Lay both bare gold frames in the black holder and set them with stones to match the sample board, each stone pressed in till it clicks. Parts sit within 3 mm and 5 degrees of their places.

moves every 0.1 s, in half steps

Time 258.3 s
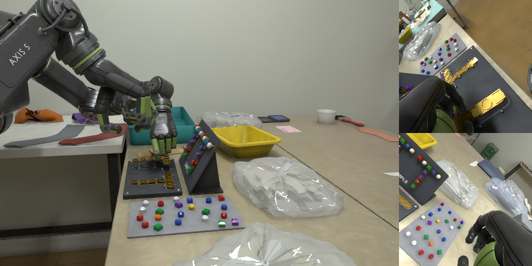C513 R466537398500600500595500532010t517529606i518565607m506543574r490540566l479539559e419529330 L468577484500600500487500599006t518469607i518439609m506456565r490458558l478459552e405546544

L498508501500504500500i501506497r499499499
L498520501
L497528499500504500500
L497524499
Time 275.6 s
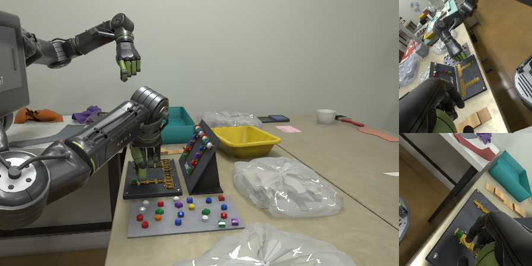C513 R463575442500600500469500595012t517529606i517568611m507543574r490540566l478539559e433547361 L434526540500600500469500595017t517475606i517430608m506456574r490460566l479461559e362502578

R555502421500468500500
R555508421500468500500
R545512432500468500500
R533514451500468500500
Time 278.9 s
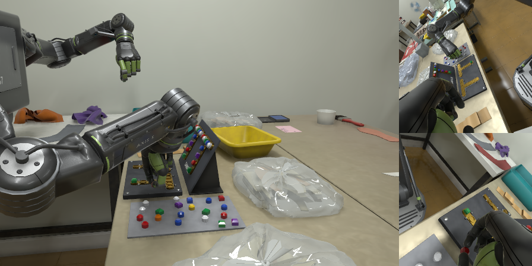C513 R471575435500600500453500588002t518533606i518558609m507544570r490541562l479540556e437542360 L434526540499600500469500595017t517475606i517430608m506456574r490460566l479461559e362502578

R460490578501526502500
R462502573500526500500
R465512562502526499500
R474516544502526499500
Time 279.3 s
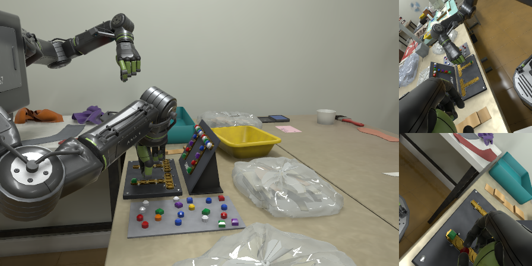C513 R464576450500600500471500596002t518533606i518558609m507544570r490541562l479540556e436547366 L434526540499600500469500595017t517475606i517430608m506456574r490460566l479461559e362502578

R483518527500526500500
R490514515500520500500
R496506505502510499500
hold
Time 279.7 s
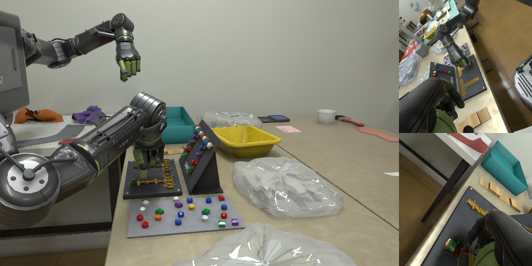C513 R462579453500600501483499598002t518533606i518558609m507544570r490541562l479540556e433550367 L434526540499600500469500595017t517475606i517430608m506456574r490460566l479461559e362502578

hold
hold
hold
R496508497
R496514497
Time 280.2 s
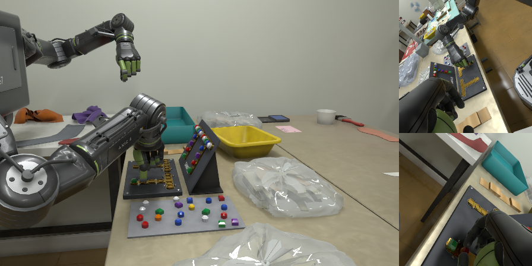C513 R462580453500600501482499598002t518533606i518558609m507544570r490541562l479540556e433550367 L434526540500600500469500595017t517475606i517430608m506456574r490460566l479461559e362502578

R497512499
hold
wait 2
R499502498t499500500i500498499
Rt499500500i500499500
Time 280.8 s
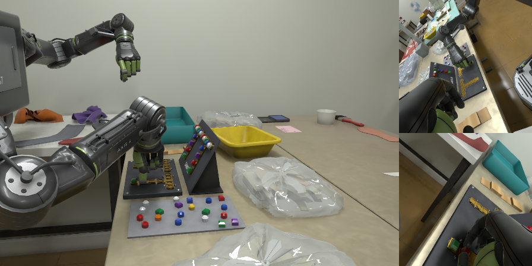C513 R462581453500600501482499598002t518533606i518558609m507544570r490541562l479540556e432551367 L434526540500600500469500595017t517475606i517430608m506456574r490460566l479461559e362502578

Rt500498500i500502500
R499498498t500495502i499505500
R499488498t500493501i499509499m500500501r500500501l500500501
R500478496t500496500m500500502r500500502l500500502
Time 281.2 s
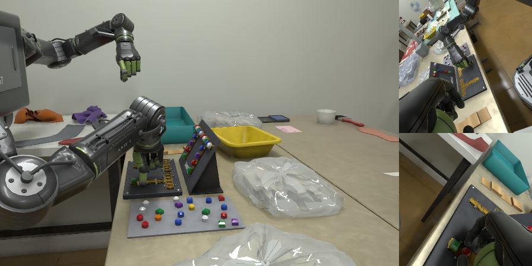C513 R462580453500600501482499598010t518528607i518563608m507544570r490541562l479540556e432551367 L434526540499600500468500595017t517475606i517430608m506456574r490460566l479461559e362502578

R505482488t500500499i500503500m500500503
R508490482m500500503r500500502l500500502
R507496480i500499500
R507502483r500500502
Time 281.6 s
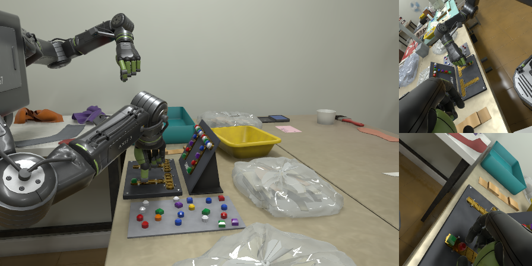C513 R463578450500600501482499598011t518528606i518566608m507543573r490541564l478540558e433549365 L434526540500600500469500595017t517475606i517430608m506456574r490460566l479461559e362502578

R503514489r500499501l500499501
R500522496m499500501r500499501
R498526496498500501500
R497530495l501500500
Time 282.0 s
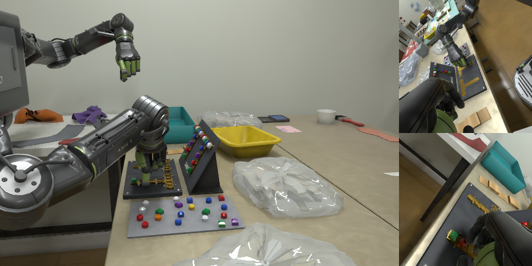C513 R464580450500600502482498598010t518529606i518564605m506543574r490540566l478539559e432550364 L434526540500600500468500595017t517475606i517430608m506456574r490460566l479461559e362502578

R499528494i499502504
Ri499503506
hold
Ri498504508
R497520490i498505509
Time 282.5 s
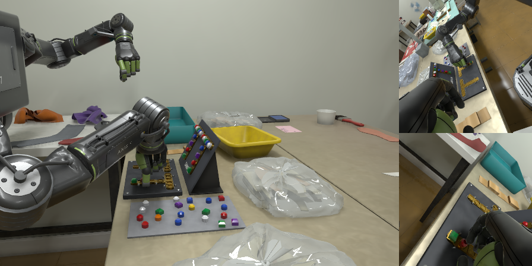C513 R464580450500600503482497598009t518529606i518563603m506543574r490540566l479539559e432550365 L433526540500600500468500595017t517475606i517430608m506456574r490460566l479461559e362502578

R497494490i498506509
R502470487i498507509
R518470479497504499500
R537478467499508498500i500500499
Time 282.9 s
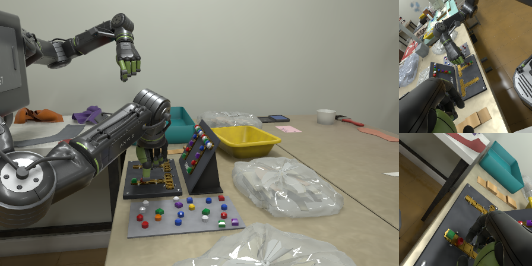C513 R466576448500600501484499599013t518529606i516569613m506543574r490540566l479539559e433548363 L434526540499600500469500595017t517475606i517430608m506456574r490460566l479461559e362502578

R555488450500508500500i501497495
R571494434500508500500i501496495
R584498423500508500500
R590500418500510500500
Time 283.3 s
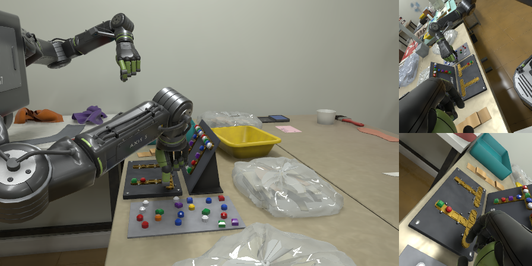C513 R481575435499600500490499599011t518528606i517566608m506543574r490540566l479539559e435543359 L434526540500600500469500595017t517475606i517430608m506456574r490460566l479461559e362502578

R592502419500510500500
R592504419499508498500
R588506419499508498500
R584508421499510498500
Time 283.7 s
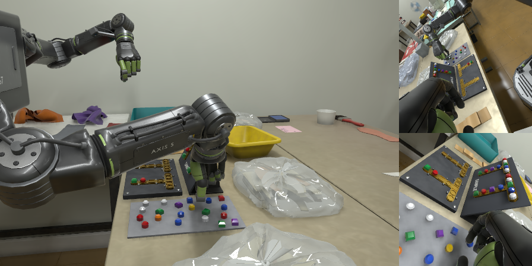C513 R501576417499600500496499600011t518528606i517566608m506543574r490540566l479539559e440538359 L434526540499600500468500595017t517475606i517430608m506456574r490460566l479461559e362502578

R575510432499510498500
R560510447499508498500
R541508462499508498500
R527506474499508498500
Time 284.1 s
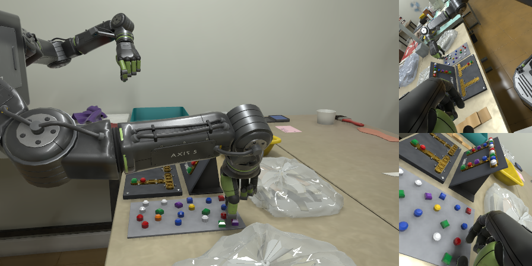C513 R514579405499600501503499600011t518528606i517566608m506543574r490540566l479539559e445532363 L434526540499600500468500595017t517475606i517430608m506456574r490460566l479461559e362502578

R513504486
hold
hold
hold
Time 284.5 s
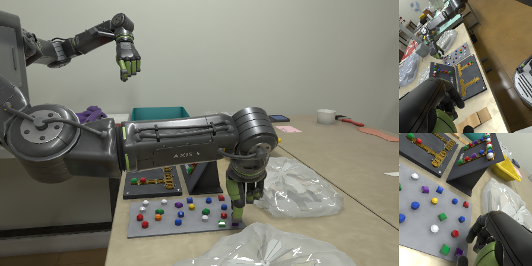C513 R516579404500600500505500600011t518528606i517566608m506543574r490540566l479539559e446531364 L434526540499600500469500595017t517475606i517430608m506456574r490460566l479461559e361502578

R497514499500498500500
R498526501500496500500
R498526501500496500500
R499514498
